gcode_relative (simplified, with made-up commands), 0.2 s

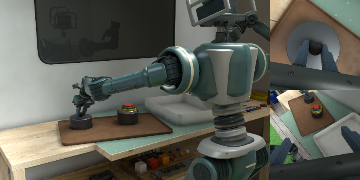R 302 -293 1272, 47 68 -57, 85 -53 7, 110. L 668 349 896, 46 6 -89, 12 -99 0, 26. Base. Camera -766 927 1338, 82 -53 -20, -55 -84 0

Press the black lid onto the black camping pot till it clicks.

T2 G91 G1 X-0.8 Y-0.5 Z8.9 A0.0 B0.0 C-0.5 S0.7
